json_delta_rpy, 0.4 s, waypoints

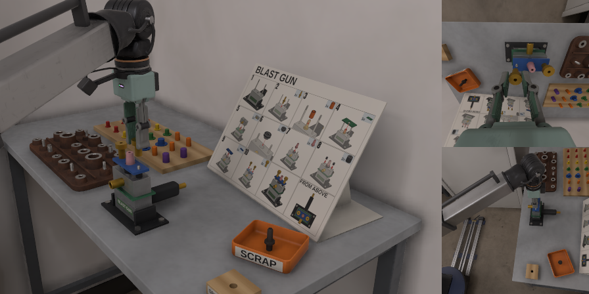R 866 466 189, 0 -1 -100, -4 100 -1, 24. Camera 447 -315 522, 58 72 -37, 78 -63 1

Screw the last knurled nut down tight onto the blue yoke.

{"arm": {"position": {"x": 1.0, "y": 4.4, "z": -18.0}, "rotation": {"roll": 0.5, "pitch": -0.1, "yaw": 13.4}, "grip": 0.00}}
